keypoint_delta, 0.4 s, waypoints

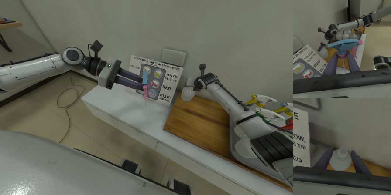R 322 469 537, 16 71 69, 97 0 -23, 66. L -9 273 315, 90 43 -3, -4 0 -100, 32. Base. Camera 998, 0 74 67, 100 0 0

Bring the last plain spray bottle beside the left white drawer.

R500500500535500493465500509 L500500500501500532499500468 B500500500
